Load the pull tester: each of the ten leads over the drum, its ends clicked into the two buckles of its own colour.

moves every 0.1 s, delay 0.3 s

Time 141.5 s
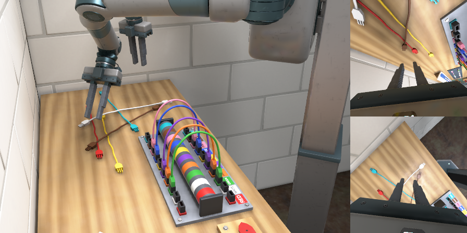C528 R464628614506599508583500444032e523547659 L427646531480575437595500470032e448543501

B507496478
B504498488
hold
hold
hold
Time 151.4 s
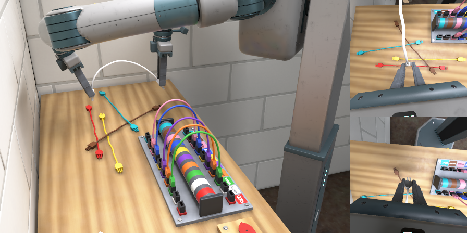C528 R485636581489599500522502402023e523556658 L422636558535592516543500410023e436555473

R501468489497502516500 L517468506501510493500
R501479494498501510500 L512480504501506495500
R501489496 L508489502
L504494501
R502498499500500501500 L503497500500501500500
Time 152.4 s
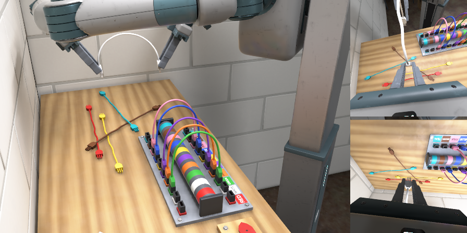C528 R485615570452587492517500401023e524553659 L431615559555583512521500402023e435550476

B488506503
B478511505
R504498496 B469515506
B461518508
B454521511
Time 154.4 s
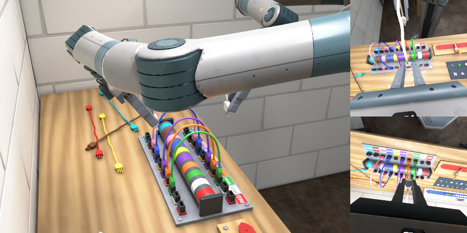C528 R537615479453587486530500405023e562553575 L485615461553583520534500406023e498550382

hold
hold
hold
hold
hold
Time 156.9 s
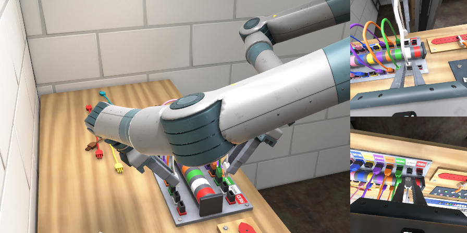C528 R535654460445582483529500404023e569582554 L498654449560578518529500404023e509570375

hold
hold
hold
hold
hold
L502498500498500505500
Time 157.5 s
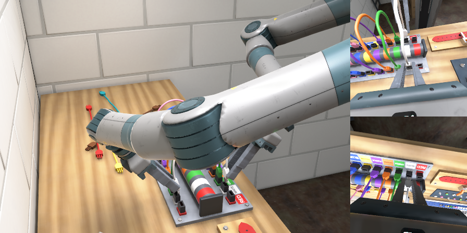C528 R535657460445582483529500404023e570585554 L498657449559578518529500404023e509573376

R501500501 L501497500496500511500
R501500501500499500500 L501495500495500515500
R501500501500499499500 L501494500495500516500
L502495500497500512500
L501496501498500508500
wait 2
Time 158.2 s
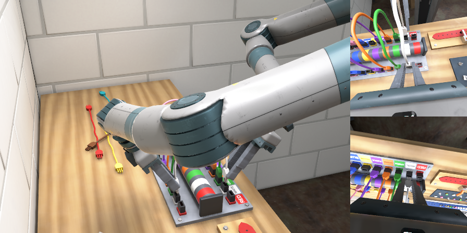C528 R535657460445582483530500405023e570585554 L498656449548586514529499404023e509569372

R501499501
hold
hold
hold
R501501501 L502500500500500501500
R501503501 L501502500
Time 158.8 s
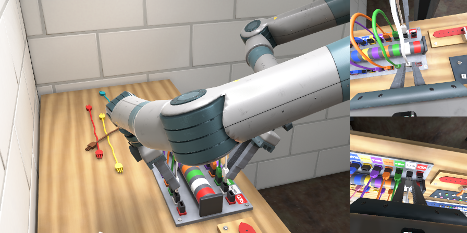C528 R534657460446582483530500405023e570584555 L498656449542590513529500404023e509567370

R502506501 L502505500500500502500e499500503
R502507501 L502507500
R501508500 L502508500
R501508500 L501508501
hold
hold
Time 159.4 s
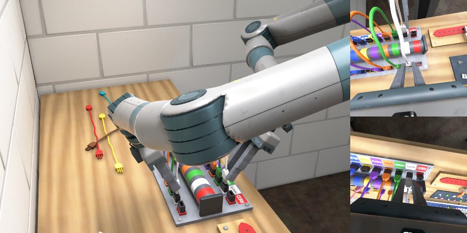C528 R534659460446582483530500405023e571585555 L498657449541590513529500404023e509567370

hold
hold
R502505501 L500504500
R502509501 L500508500
R502513501 L500512500
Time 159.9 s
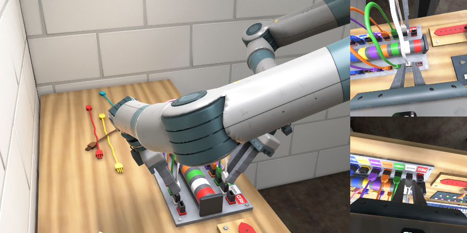C528 R534660460445582483530500405023e572587554 L498659449541590513529500404023e509568371

R502514501 L501513500
L501510499
hold
R502503501e497497498 L501503499
R502499501 L501498499
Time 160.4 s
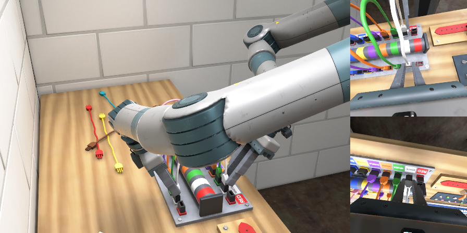C528 R534663460445581483530500405023e573589554 L498661449542590513529500404023e509569372

R502498501 L501497499
hold
hold
hold
R502498501500501500510 L501497499499500500510
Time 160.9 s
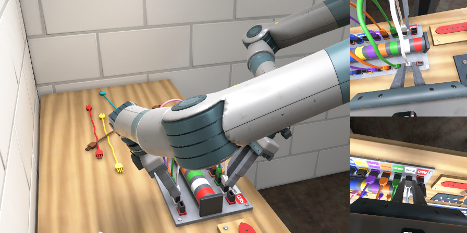C528 R534664460446582483530500405023e572588554 L498662449541590513529500404023e510570371

R502498501500501500509 L500497499499500500509
L500497500
L501498501
R505495502 L496495500
R514488505 L488487497
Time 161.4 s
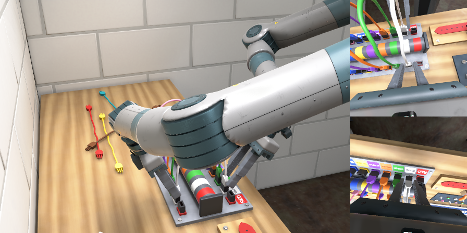C528 R534663460446582483529500404032e572588554 L498662448541590513529500404032e510569371

R526478514501498498500 L476477492
R537470528503494494500e503470532 L465468486499499500500
R538471549506487487500e504443549 L463468482499497500500
R530480570510478479500e506415560 L470475481499496500500
R519490586514472473500 L480484481500494501500
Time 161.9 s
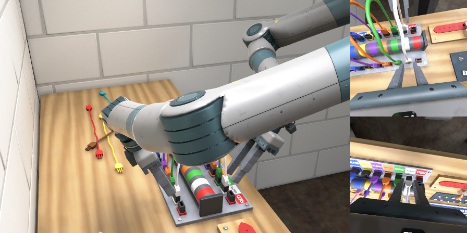C528 R539659463447583483530500405032e573587556 L493658447541590512529500404032e509568371

R510495592517470470500 L488491482500494501500
R503496590519470471500 L492494484500493502500
R497494584520472474500 L495495487499492502500
R493493573519475478500 L497495492499492502500
R492493560516480483500 L498495496499493501500e500495496
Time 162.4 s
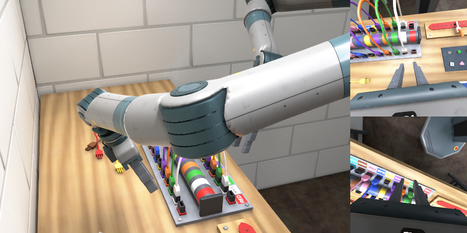C528 R548654492479597488559503420032e574558576 L482650439540590515536499407032e509563368

R494494544512485488500 L499496499500494501500
R496496529508490492500 L500496501
R498498516505494496500
R500499507
R500499503502499500500
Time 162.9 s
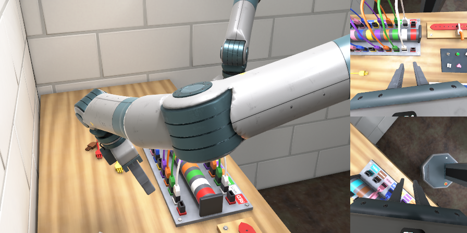C528 R545652518505600508581500441032e572536576 L481648437537591518545499411032e510561363

hold
hold
hold
hold
hold
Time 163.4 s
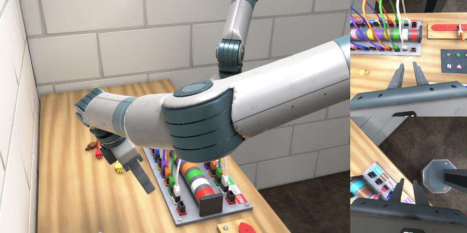C528 R544652521507599512583501445032e571535574 L481648437536591518546500411032e510560363

B503496501
B508490504
B514483507
L500500503499500500500 B519476510
B525469512
L501499502 B530463514
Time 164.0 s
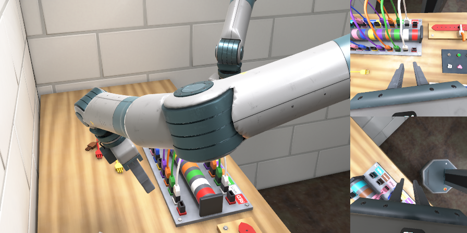C528 R543651522507599512584501445032e570535576 L480648438536591519546500411032e510560364

B534459516
B537454519
B541450521
B543448521
B545446522
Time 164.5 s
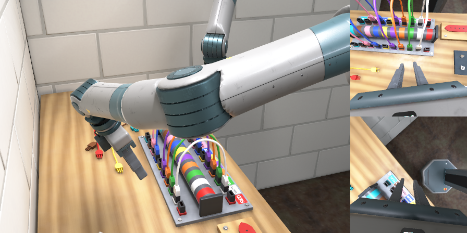C528 R532652540506599512586501449032e558535593 L474648453535591520551499414032e507561379

R501500501 B546445522
B546445523
B544446522
B543447521
B541450520
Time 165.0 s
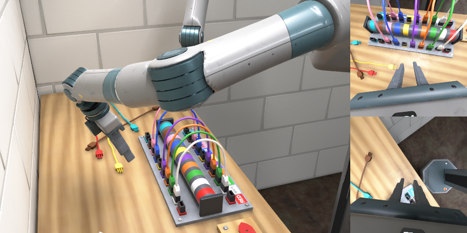C528 R514652566505599513590501456032e535535620 L463648474533591523557499418032e502560402

B538454518
B534459516
B529464515
B524470513
B519476510
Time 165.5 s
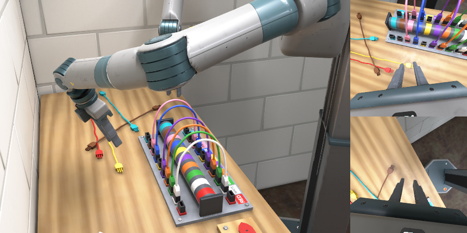C528 R495652588504599513593501463032e512535644 L451648493532591525563499423032e496560425

B514483506
B508490504
hold
hold
hold
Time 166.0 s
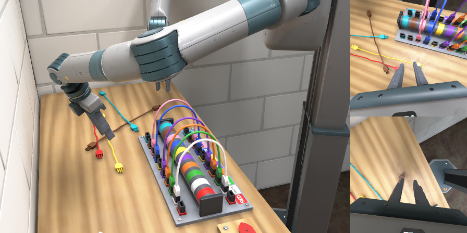C528 R485652599504599513594501467032e499535656 L445648502531592526566499425032e492560436

hold
hold
hold
hold
hold
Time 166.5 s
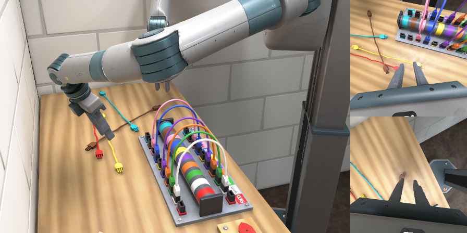C528 R485651598504599513594501467032e498535657 L445648501531591526566499425032e491560437

hold
R496498509504496499500 L501497501500498501500
R488496521508492497500e498505495 L500496504500496501500
R474493539516484495500e496503491 L499493508499491502500
R461489552523478494500e494508486 L499491514498486503500
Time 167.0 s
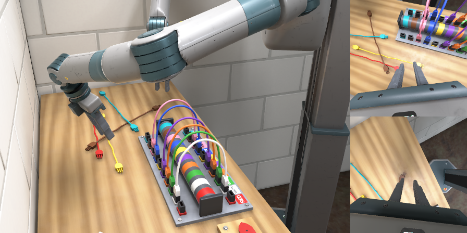C528 R485652598504599513594501467032e498535657 L445648501531591526566499425032e491560437

R450487560529474495500e490510478 L499489522497481503500
R442488560531473497500e491518476 L500491528497478503500
R435492556531473500500e491527475 L499494536496475503500
R430497551530473502500e492532474 L499499542496473503500
R425502543528475504500e494539474 L497502549495472503500
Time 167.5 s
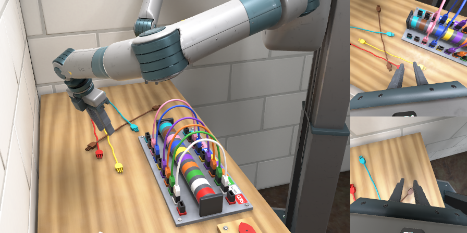C528 R471649615503592539600500492032e496536653 L444646506523593528578500437032e492559435

R421505537526476506500e494544470 L496505553495471503500
R418509530524478507500e498551470 L494507556494471502500
R419512526522479508500e501555470 L494509557494471502500
R426516523519481508500e505559472 L495508553495473501500
R438520519516484508500 L496508546495476501500
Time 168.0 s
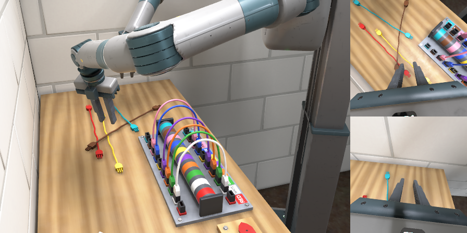C528 R442649633482571568596499526032e494548644 L442646524509596528596500471032e489558440

R459524513511488506500 L498504530497484501500
R479526506
R493521502 L501500505
R499515500501498502500e506521491 L502499501500499500500
Re504515495
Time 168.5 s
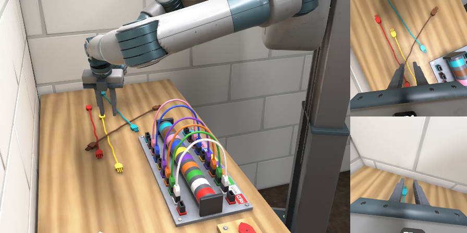C528 R415657640461552576589499546032e495569632 L439650542499597523600500503032e481559455

L501499501
hold
hold
hold
hold
